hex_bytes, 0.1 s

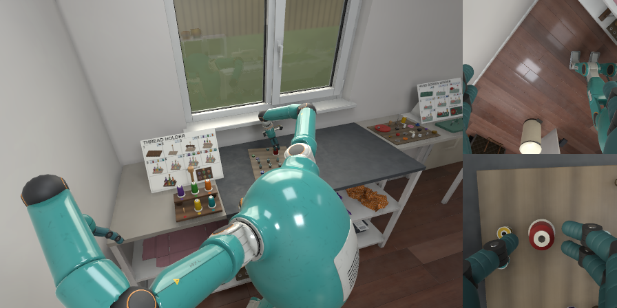R 242 819 1292, 34 94 3, 9 0 -100, 44, tips 0 -31 145, 12 30 146, -12 30 147. L -383 533 340, 0 100 0, 60 0 80, 126, tips 0 75 145, 12 -74 147, -12 -74 147. Base. Camera 892, -3 56 83, 100 6 0

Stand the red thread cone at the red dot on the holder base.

7E77FF83D800800800A7C800800800800800800800800800800800800800800800000800800800800800800800800800800800800
